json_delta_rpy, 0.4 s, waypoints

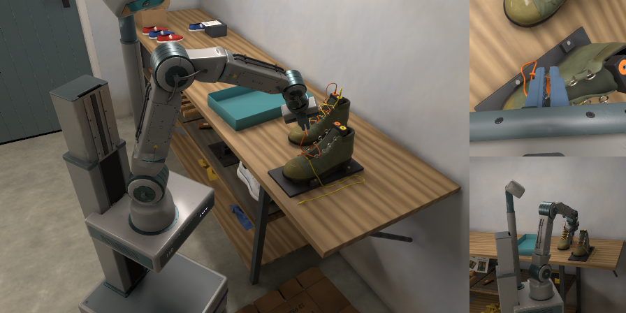R 405 420 168, 15 50 -85, 84 40 38, 5. Base. Camera 645 -578 820, -35 70 -62, 88 48 4

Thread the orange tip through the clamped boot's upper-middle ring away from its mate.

{"arm": {"position": {"x": 26.8, "y": -8.2, "z": -7.2}, "rotation": {"roll": 5.3, "pitch": -15.5, "yaw": 25.7}, "grip": 0.00}}
